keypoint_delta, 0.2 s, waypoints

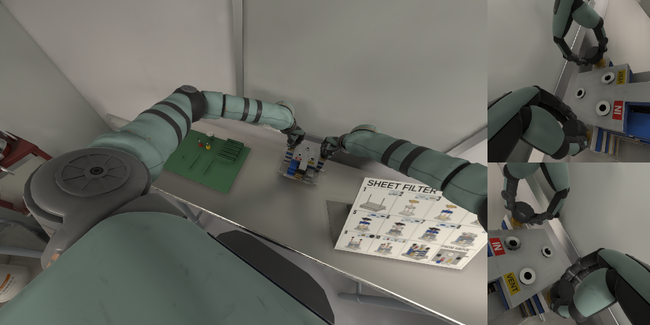R 332 516 422, 1 100 -1, 2 1 100, 26, tips 13 22 104, 18 59 105, 3 60 105. L 212 517 474, -1 100 0, -89 -1 -46, 25, tips 14 -21 104, 17 -57 105, 3 -59 105. Base. Head 33 54. Camera 674, 0 81 59, 100 0 0

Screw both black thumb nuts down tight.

R501500501488500517510499482t502515496i499489498m500494498 L499500502511500519492499483t500483495i500512496m500506498 B500500500 E500500
